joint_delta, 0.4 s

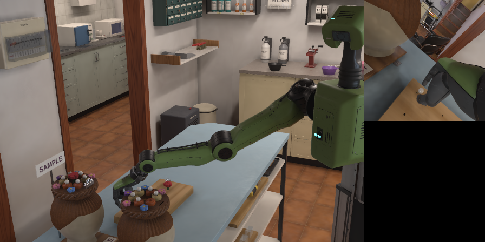R joints 47 24 35 -51 27, 670 -463 867, 0 0 -100, 77 -64 0, 15, tips 15 25 124, 15 66 126, 6 44 74, -10 40 66. Torso joints 762. Base. Camera 979 1012 1734, -33 -88 -33, -93 36 -3

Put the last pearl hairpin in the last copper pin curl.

R509498466527493488t500508501i501490500m500500500r500500500 B500500500
